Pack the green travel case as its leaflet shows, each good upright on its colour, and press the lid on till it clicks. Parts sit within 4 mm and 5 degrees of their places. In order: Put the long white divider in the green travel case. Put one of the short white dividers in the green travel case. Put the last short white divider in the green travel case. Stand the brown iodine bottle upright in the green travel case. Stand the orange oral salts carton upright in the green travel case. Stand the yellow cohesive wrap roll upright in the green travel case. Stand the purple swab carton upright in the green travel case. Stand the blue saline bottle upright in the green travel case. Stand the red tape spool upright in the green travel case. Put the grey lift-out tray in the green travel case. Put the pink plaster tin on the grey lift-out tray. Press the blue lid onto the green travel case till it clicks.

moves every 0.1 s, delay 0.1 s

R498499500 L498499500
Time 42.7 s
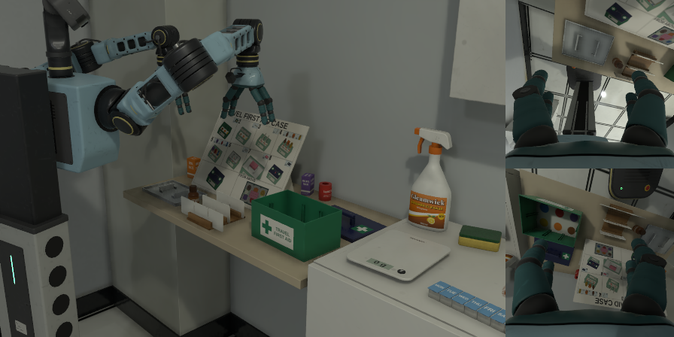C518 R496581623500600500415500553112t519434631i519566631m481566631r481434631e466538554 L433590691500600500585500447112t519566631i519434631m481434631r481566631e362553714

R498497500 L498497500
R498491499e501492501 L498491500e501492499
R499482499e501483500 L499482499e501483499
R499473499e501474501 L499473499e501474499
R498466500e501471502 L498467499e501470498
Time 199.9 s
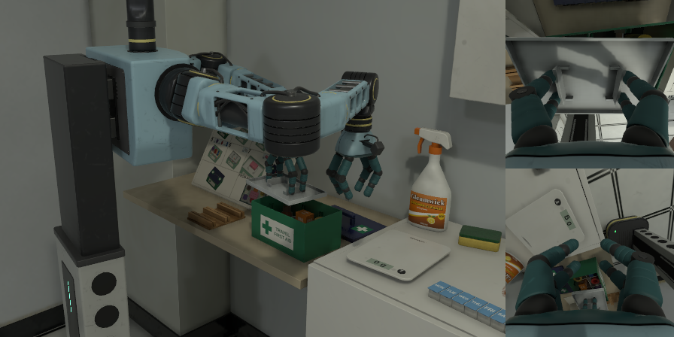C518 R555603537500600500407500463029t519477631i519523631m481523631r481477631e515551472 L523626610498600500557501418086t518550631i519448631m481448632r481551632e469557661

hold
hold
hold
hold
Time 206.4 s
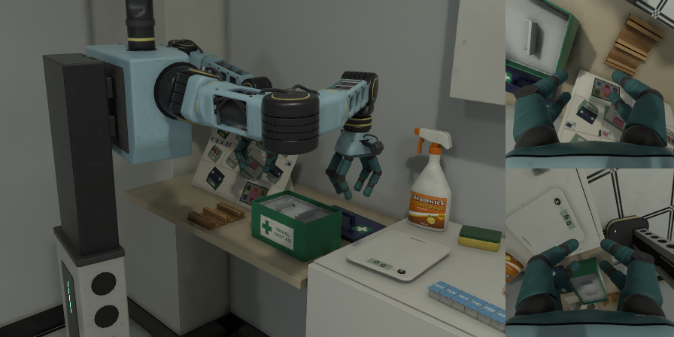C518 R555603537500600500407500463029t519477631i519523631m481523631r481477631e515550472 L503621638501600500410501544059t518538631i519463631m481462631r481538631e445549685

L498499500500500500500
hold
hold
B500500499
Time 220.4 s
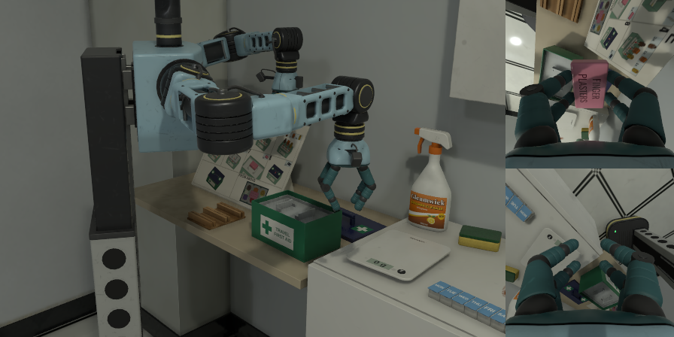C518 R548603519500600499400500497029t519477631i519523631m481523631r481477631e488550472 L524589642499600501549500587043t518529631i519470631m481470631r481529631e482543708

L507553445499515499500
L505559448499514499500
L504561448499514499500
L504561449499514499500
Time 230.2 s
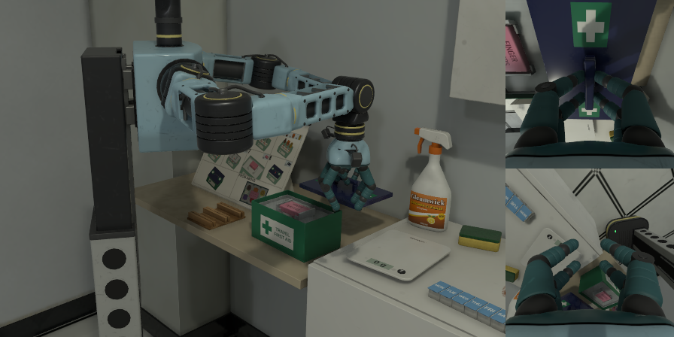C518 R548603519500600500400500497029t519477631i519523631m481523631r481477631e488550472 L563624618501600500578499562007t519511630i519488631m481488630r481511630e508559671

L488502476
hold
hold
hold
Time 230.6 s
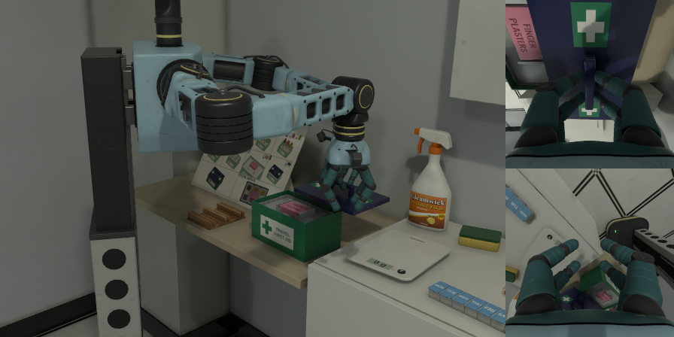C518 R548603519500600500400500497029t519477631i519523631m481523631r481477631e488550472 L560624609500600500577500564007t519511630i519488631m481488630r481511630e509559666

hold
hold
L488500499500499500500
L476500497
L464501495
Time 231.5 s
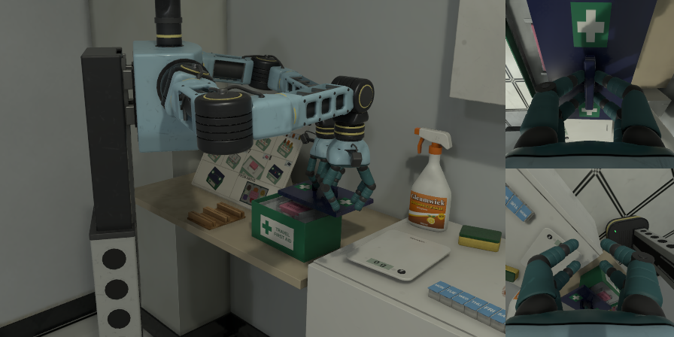C518 R548603519500600500400500497029t519477631i519523631m481523631r481477631e488550472 L547625607500600500576500564007t519511630i519488631m481488630r481511630e507559672

L456501494t500473483m500540468r500460469e497498510
L464502495
L473503497
L484506499
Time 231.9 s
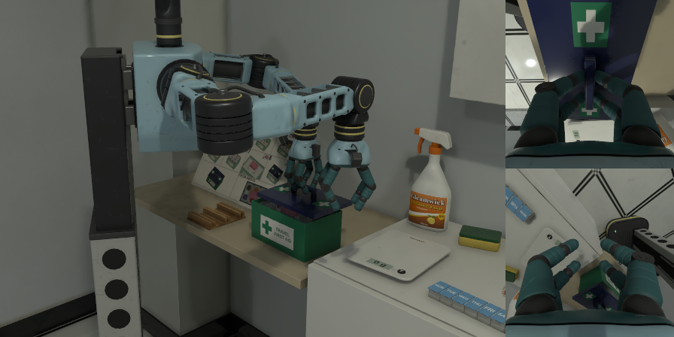C518 R548603519500600500400500497029t519477631i519523631m481523631r481477631e488550472 L533625605500600499576500565007t519511630i519488631m481488630r481511630e506559676

L492508500
L497509500
L499509500
L499506501
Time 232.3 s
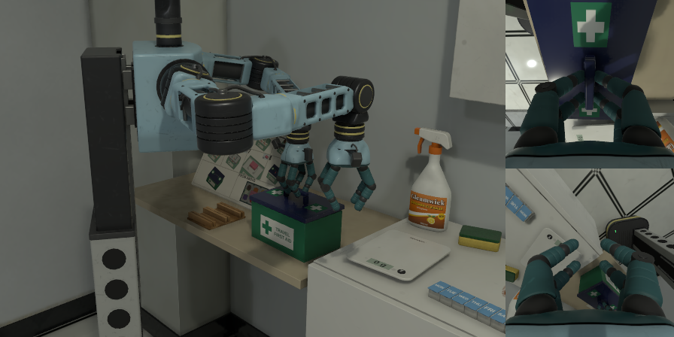C518 R548603519500600500400500497029t519477631i519523631m481523631r481477631e488550472 L529628604499600499576501565007t519511630i519488631m481488630r481511631e506560676

hold
hold
hold
L499500501
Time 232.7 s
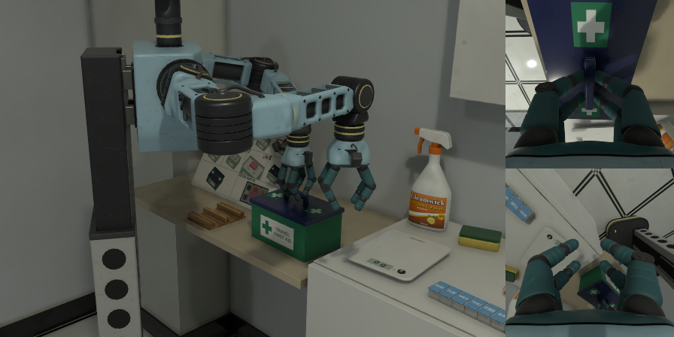C518 R548603519500600500400500497029t519477631i519523631m481523631r481477631e488550472 L529630604499600499576501565007t519511630i519488631m481488630r481511630e506561676

L499502500
L499505500
L498507500
L498508501
L498510501
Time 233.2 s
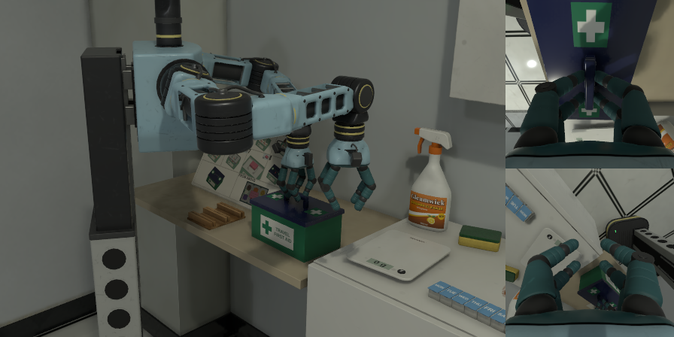C518 R547602519500600500400500497029t519477631i519523631m481523631r481477631e488550472 L529631604500600499576501565007t519511630i519489631m481488630r481511630e506562676

L499511501
L499512501m500539470r500459468
hold
L499512500
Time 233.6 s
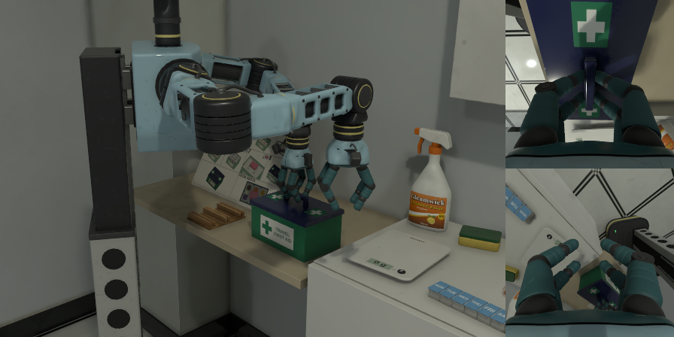C518 R547602519500600500400500497029t519477631i519523631m481523631r481477631e488550472 L529631604500600499576501565007t519512629i519489630m481488630r481511630e506562676

hold
hold
L500498500
L499497500
L499497500
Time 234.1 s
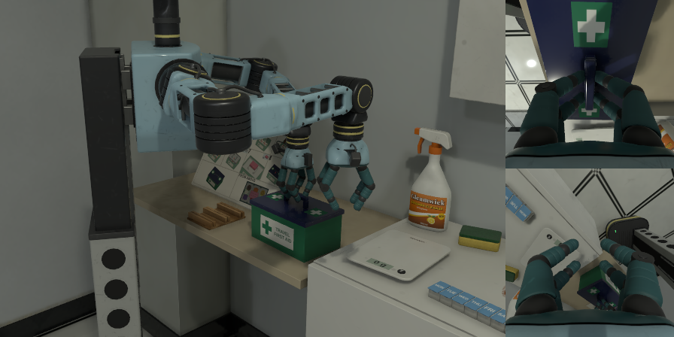C518 R547603520500600500400500497029t519477631i519523631m481523631r481477631e488550472 L529631604500600499576501565007t519512629i519489630m481488630r481511630e506562676

Lt500479488i500534478m500532479r500467478
Lt500492497i500513495m500512495r500487495
Lt500501500i500499500m500499500r500501500
Lt500503500i500497500m500497500r500503500
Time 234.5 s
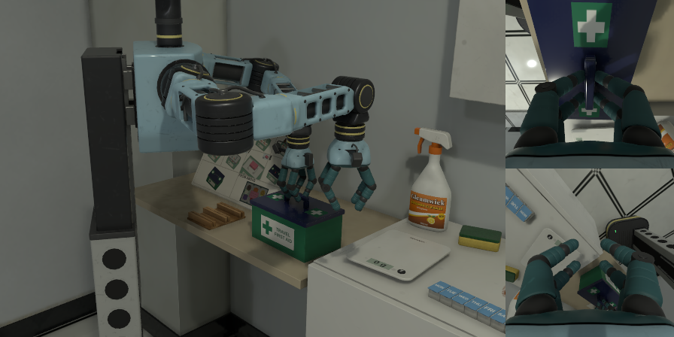C518 R548603519500600500400500497029t519477631i519523631m481523631r481477631e488550472 L529631604499600499576501565008t519513630i519488631m481487630r481512631e506562676

Lt500504500i500495500m500495500r500505500
Lt500507500i500492499m500493500r500508499
Lt500507501i500493500r500507500
Lt500504501i500496500r500504500
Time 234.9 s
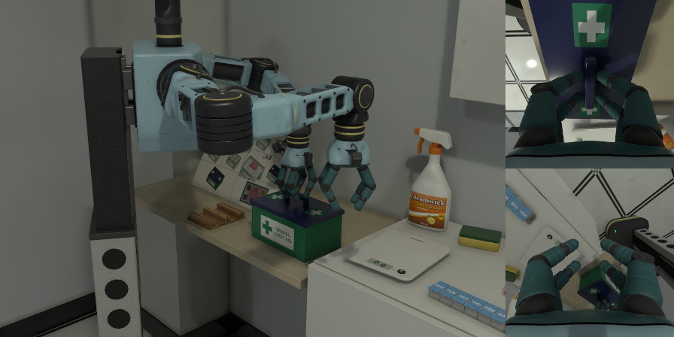C518 R548603519500600500400500497029t519477631i519523631m481523631r481477631e488550472 L529630604499600499576501565021t519519630i519482631m481482630r481518631e506562676

L499499501
L499490501
L499478501
L499464501
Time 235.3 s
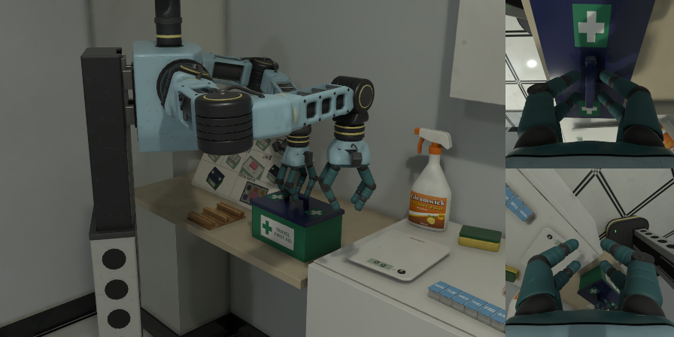C518 R548603519500600500400500497029t519477631i519523631m481523631r481477631e488550472 L529629604499600499576501565026t519521631i519479631m481479631r481521631e506561676

L499455501
L499450501
L499450501
L499456500
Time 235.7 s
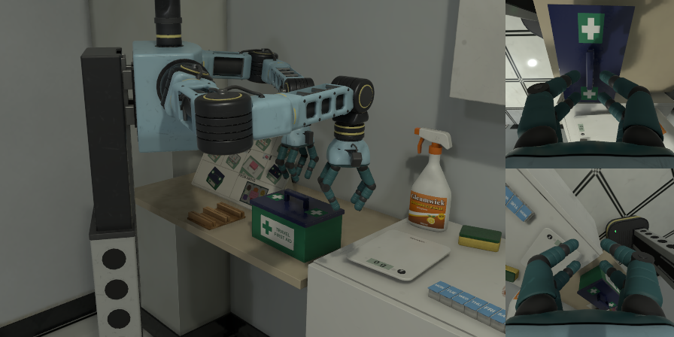C518 R548603519500600500400500497029t519477631i519523631m481523631r481477631e488550472 L529614604500600499576501565026t519521631i519479631m481479631r481521631e506555677

L499466500
L499479501
L499490501
hold
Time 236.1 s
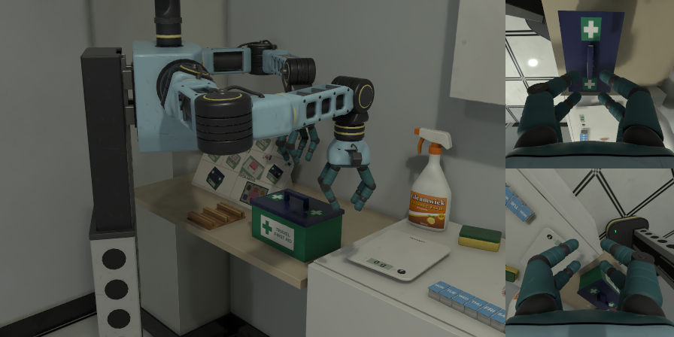C518 R548603519500600500400500497029t519477631i519523631m481523631r481477631e488550472 L529603604500600499576501565026t519521631i519479631m481479631r481521631e506550677

hold
hold
hold
hold
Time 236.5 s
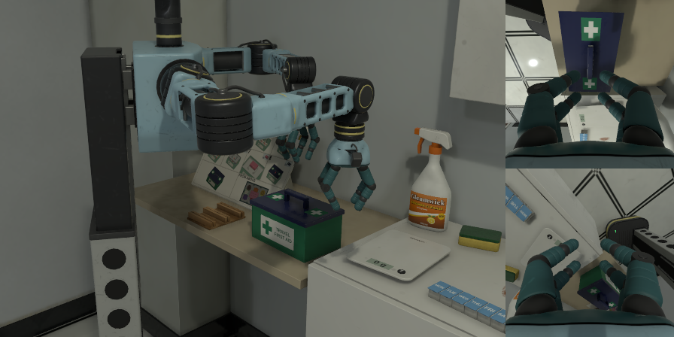C518 R548603519500600500400500497029t519477631i519523631m481523631r481477631e488550472 L529603604499600499576501565026t519521631i519479631m481479631r481521631e506549677

hold
hold
hold
hold
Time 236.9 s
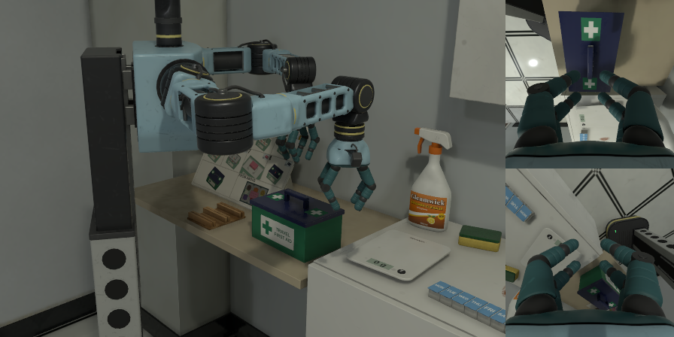C518 R548603519500600500400500497029t519477631i519523631m481523631r481477631e488550472 L529603604499600499576501565026t519521631i519479631m481479631r481521631e506549677

done
